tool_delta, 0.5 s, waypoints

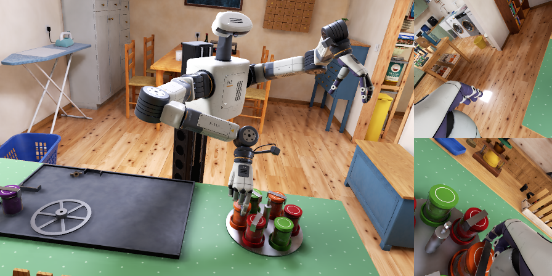R 171 603 816, 1 100 -1, -9 -1 -100, 40, tips 13 9 124, 15 83 125, 6 45 63, -10 42 56, -22 41 51. L 521 268 1044, 0 100 0, -75 0 66, 96, tips 15 12 123, 21 -106 124, 4 -106 125, -13 -107 122, -28 -104 102. Base. Camera 684, 4 42 91, 100 -9 0

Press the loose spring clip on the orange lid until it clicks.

R498500489501499500485t505540491i505463490m500501499r500501499l500501499 L502497501500500500500 B500500500
